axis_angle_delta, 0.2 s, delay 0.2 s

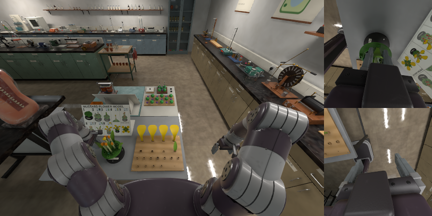R 315 -374 230, 0 0 -100, 0 -100 0, 94. L 397 466 153, 0 -14 -99, 100 1 0, 29. Base. Camera 24 0 900, 71 0 -70, 0 -100 0

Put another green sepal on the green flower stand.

right position: 0.0 0.0 0.0
left position: 0.0 0.0 -0.9; gripper: 0.0
